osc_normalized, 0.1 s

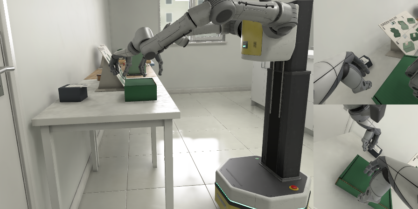R 687 27 928, -2 0 -100, 100 -7 -2, 66, tips 12 10 134, 25 92 135, 7 92 136, -12 92 131. L 850 68 945, 13 -30 -94, -84 47 -27, 21, tips 15 -32 134, 25 -69 136, 7 -69 135, -12 -70 132. Base. Camera 889 1375 1096, -16 -96 -24, -99 17 -3

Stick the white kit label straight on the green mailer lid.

[-0.002, 0.005, 0.002, 0.000, 0.000, 0.000, -0.27, 0.000, 0.000, 0.000, 0.000, 0.000, 0.000, 0.000, 0.000, 0.000, 0.000, 0.000, 0.000, -0.002, 0.006, 0.001, 0.000, 0.000, 0.000, 0.58, 0.000, 0.000, 0.000, 0.000, 0.000, 0.000, 0.000, 0.000, 0.000, 0.000, 0.000, 0.000, 0.009, -0.015, 0.004]
